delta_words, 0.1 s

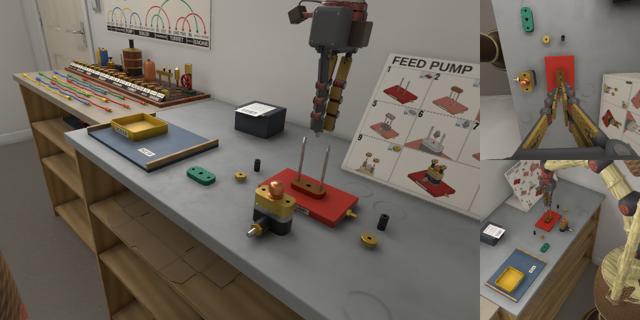R 155 165 507, 0 100 0, 67 0 74, 9. Camera 1194, 3 45 89, 100 -6 0

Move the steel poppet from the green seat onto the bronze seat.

R down 2 tipaway 0 close 9
